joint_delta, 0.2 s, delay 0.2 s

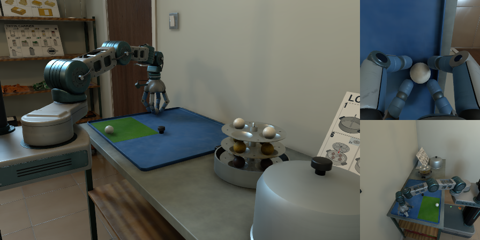R joints -52 24 69 37 -1 74 -15, 641 389 851, 0 0 -100, 72 70 0, 44, tips 0 -32 158, 31 0 157, 0 31 157, -31 0 157. Torso joints 582. Base. Camera -79 -905 1243, 54 79 -29, 83 -56 1

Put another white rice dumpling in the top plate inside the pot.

R500500500500500500500487t500508500i492500500m500494500r506500500 B500500500
